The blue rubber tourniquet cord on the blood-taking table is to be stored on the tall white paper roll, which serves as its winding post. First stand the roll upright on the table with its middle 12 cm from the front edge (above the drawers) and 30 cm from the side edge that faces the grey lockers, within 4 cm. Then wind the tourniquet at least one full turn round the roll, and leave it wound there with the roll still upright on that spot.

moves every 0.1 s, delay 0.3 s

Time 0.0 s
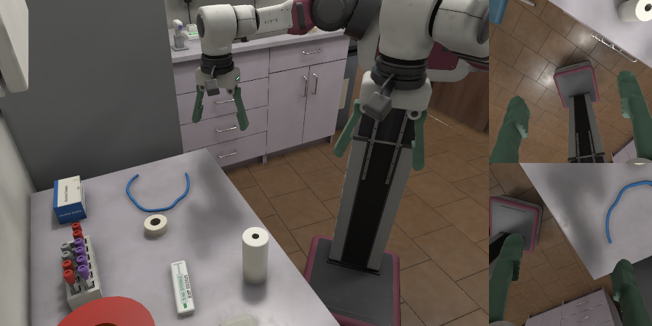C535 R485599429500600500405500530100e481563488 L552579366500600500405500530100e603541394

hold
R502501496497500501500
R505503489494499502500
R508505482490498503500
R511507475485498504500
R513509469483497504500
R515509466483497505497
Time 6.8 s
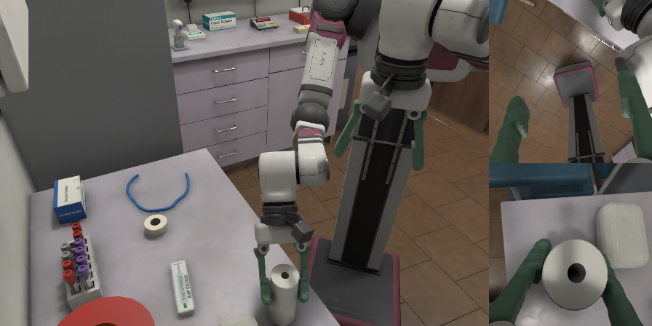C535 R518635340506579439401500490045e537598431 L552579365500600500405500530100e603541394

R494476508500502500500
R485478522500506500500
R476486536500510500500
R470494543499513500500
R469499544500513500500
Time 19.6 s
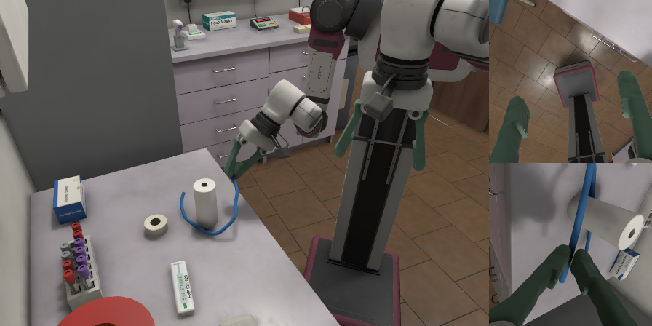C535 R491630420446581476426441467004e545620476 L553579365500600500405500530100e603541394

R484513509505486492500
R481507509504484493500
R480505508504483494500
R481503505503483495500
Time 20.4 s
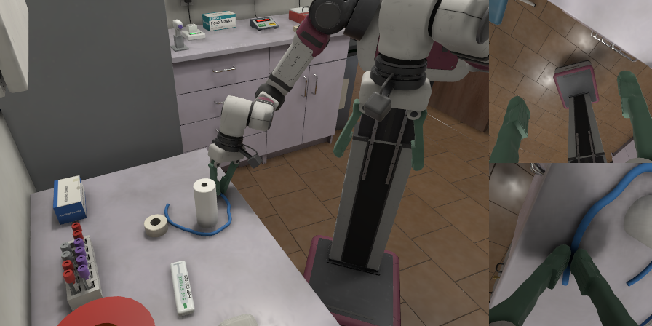C535 R480648428481596480434473430003e512608495 L552579366500600500405500530100e603541394

R484499496503484498500
R485500496503485498500
R487500496503486498500
R491499498502490499500
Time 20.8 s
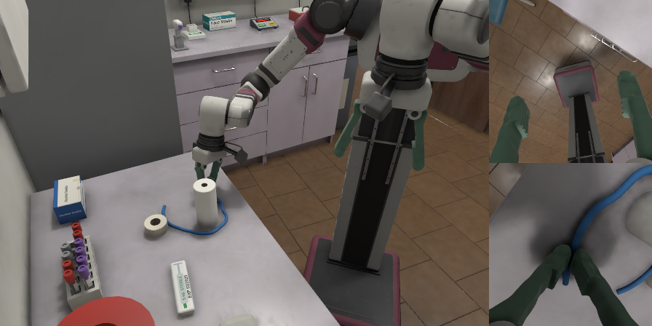C535 R473649427489598481450478416003e505603493 L553579366500600500405500530100e603541394

R494500499501494500500
R497500499501497500500
hold
hold
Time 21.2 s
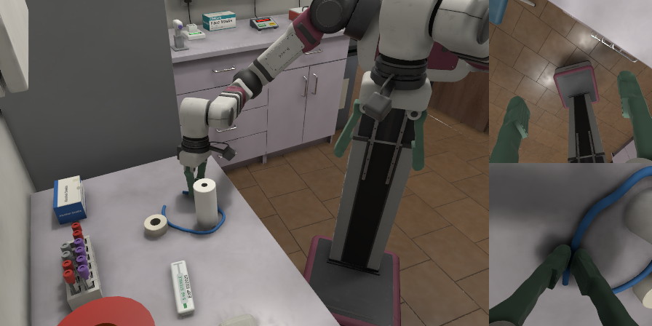C535 R468649425495599484468483407003e500599489 L552579365500600500405500530100e603541394

hold
hold
hold
hold
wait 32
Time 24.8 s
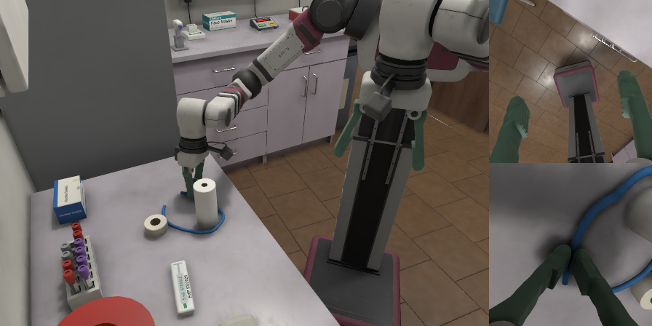C535 R467649425495599485470484406003e500599488 L552579366500600500405500530100e603541394

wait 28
R500500500500500500540
R500500500500500500540
R501500500500500500540
R501500500500500500540
R500500501500500500540
R500500501500500500536
hold
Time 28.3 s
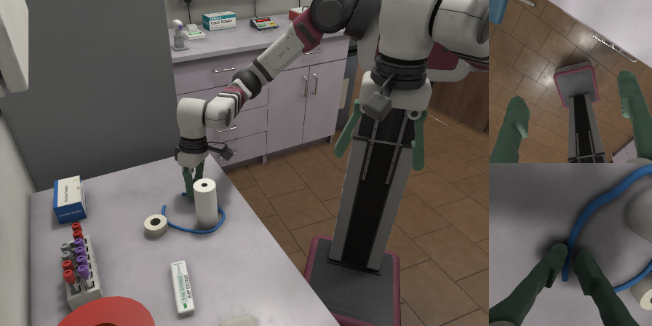C535 R467649425495599485470484406015e500599488 L552579366500600500405500530100e603541394

R500501501500500500500
hold
hold
R501502504
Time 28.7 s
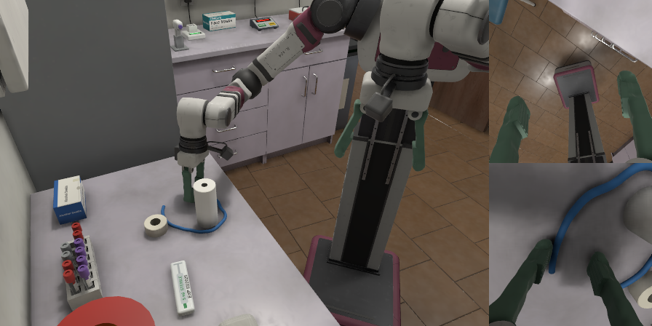C535 R467648425495599484471483406046e500598488 L553579365500600500405500530100e603541394

R501492504
R500479504
R498466504
R497459508499500500500
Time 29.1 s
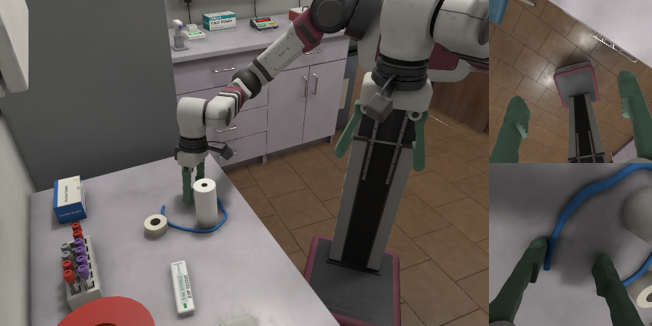C535 R467648425495599484470484406055e499598488 L553579365500600500405500530100e603541394

R495457514498500501500
R493458518497500501500
R494466517
R495475512498500500500
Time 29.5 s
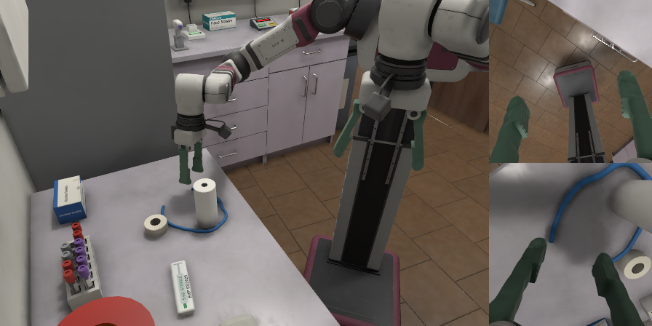C535 R465632428494598483470482406055e492588493 L552579365500600500405500530100e603541394

R497486506
R500495501
R500499499
hold
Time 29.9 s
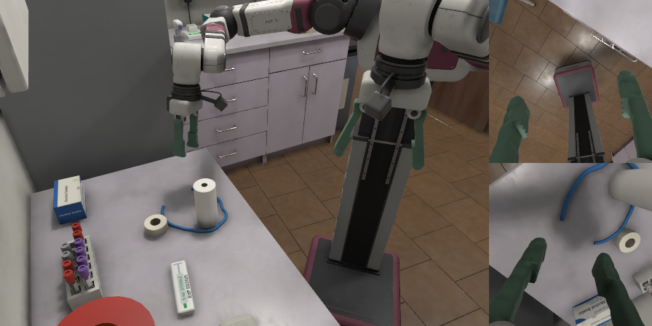C535 R463619434493598480470479407055e484561505 L552579366500600500405500530100e603541394

hold
hold
hold
R501500501
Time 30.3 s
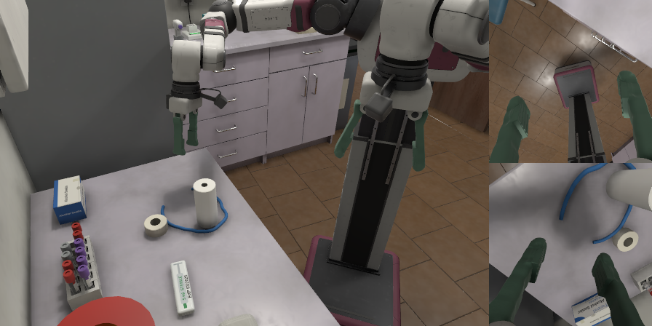C535 R463619434493598480470479407055e483558505 L553579365500600500404500530100e603541394

R500500501
R500500501
hold
hold
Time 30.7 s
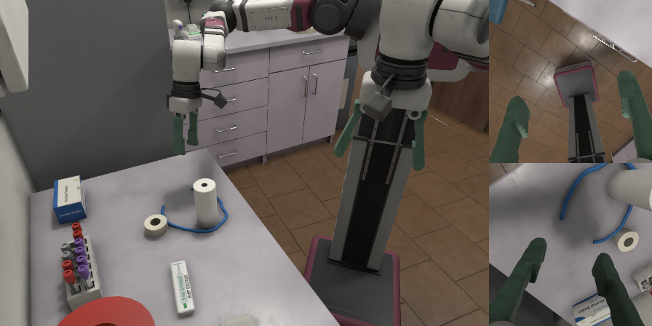C535 R463619434493598480470479407055e483557505 L553579366500600500405500530100e603541394

hold
hold
hold
hold
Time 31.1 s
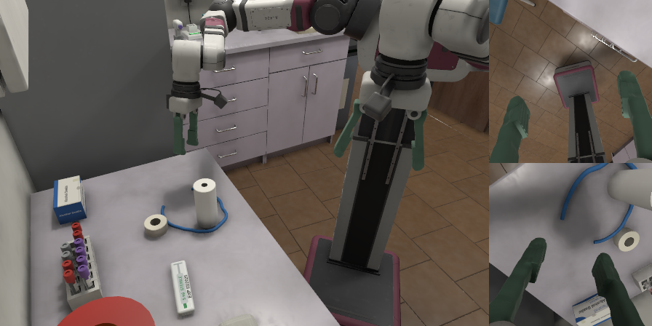C535 R463619435493598480470479407055e483557505 L552579366500600500405500530100e603541394

hold
hold
hold
hold
